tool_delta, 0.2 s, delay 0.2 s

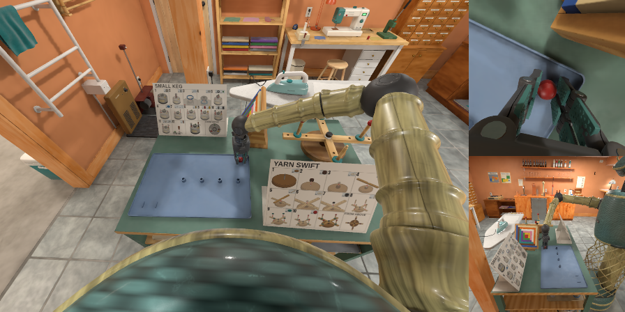R 33 736 597, 1 100 0, 99 -1 13, 27. Base. Head 3 50. Camera 1564, 0 77 64, 100 0 0

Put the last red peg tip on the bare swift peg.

R500501458500500500475 B500500500
